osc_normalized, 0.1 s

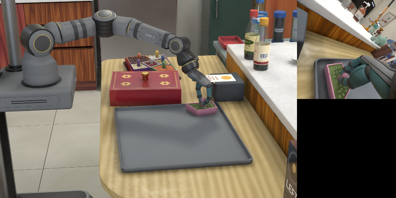R 648 -147 49, 0 0 -100, 64 -77 0, 6, tips 13 29 105, 21 47 106, 5 49 105. Base. Camera 338 -1766 745, 6 92 -39, 100 -8 -1

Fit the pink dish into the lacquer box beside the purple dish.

[0.000, 0.000, 0.000, 0.000, 0.000, 0.000, 1.00, 0.000, 0.000, 0.000, 0.000, 0.000, 0.000, 0.000, 0.000, 0.000, 0.000, 0.000, 0.000]
